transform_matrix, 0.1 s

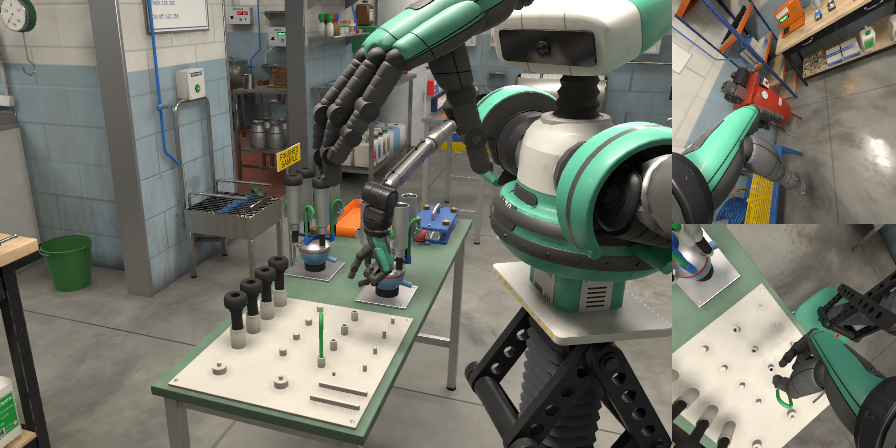R 289 -391 178, 63 -21 -75, -75 12 -66, 6, tips 15 32 125, 15 62 126, 6 43 74, -10 40 66, -22 39 59. L 382 458 669, 0 1 -100, -100 0 0, 96, tips 15 12 123, 21 -106 124, 4 -106 125, -13 -107 122, -28 -104 102. Base. Camera 486 902 780, -11 -94 -34, -99 11 -1
right matrix: -0.224 -0.746 0.628 0.289 -0.971 0.115 -0.210 -0.391 0.084 -0.656 -0.750 0.178; gripper: 0.006; thumb: 0.015 0.032 0.125; index: 0.015 0.062 0.126; middle: 0.006 0.043 0.074; ring: -0.010 0.040 0.066; little: -0.022 0.039 0.059
left matrix: -0.001 -1.000 -0.001 0.382 -1.000 0.001 0.006 0.458 -0.006 0.001 -1.000 0.669; gripper: 0.096; thumb: 0.015 0.012 0.123; index: 0.021 -0.106 0.124; middle: 0.004 -0.106 0.125; ring: -0.013 -0.107 0.122; little: -0.028 -0.104 0.102
base: 0.000 0.000 0.000

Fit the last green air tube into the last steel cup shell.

right matrix: 0.032 -0.722 0.691 0.335 -0.997 -0.070 -0.028 -0.354 0.069 -0.688 -0.723 0.158
